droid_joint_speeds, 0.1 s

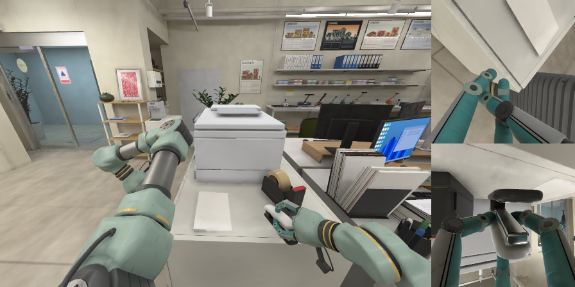R joints 74 14 -75 110 -143 62 132, 486 182 111, 31 78 -54, -70 57 42, 23, tips 0 -20 146, 17 9 145, -16 9 145. L joints 114 39 95 101 26 134 124, 231 576 81, 45 -41 -79, 48 -63 61, 26, tips 0 -34 130, 13 -13 155, -10 -5 154. Torso joints 299. Camera 89 71 512, 64 68 -37, 73 -68 0

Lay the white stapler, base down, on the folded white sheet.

[0.03, -0.46, -0.09, -0.32, 0.14, -0.16, -0.12, 0.95, 0.000, 0.000, 0.000, 0.000, 0.000, 0.000, -0.011, -0.013, 0.009, 0.00, 0.00, 0.00, 0.01, 0.00, 0.00, 0.00, 0.81, 0.000, 0.000, 0.000, 0.000, 0.000, 0.000, 0.000, 0.000, 0.000, 0.000]
